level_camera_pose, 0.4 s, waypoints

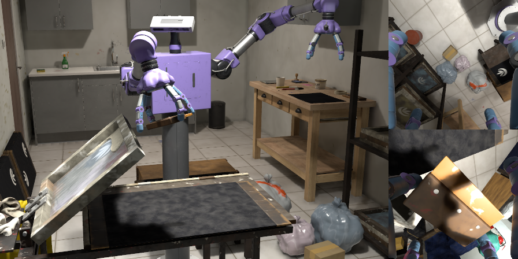R -100 363 1567, 29 94 -17, 62 -32 -72, 143, tips 0 -82 179, 116 0 177, 0 80 180, -116 0 177. L 674 217 2373, 0 100 0, -90 0 -44, 195, tips 0 110 179, 110 0 179, 0 -110 179, -110 0 179. Camera 795, 0 25 97, 100 1 0
R475591642529594483562468428143t500500500i500500500m500500500r500500500 L669554843500600500410500456195t500500500i500500500m500500500r500500500

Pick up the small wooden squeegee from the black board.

R439579638547586480576449460128t500530497m500456492
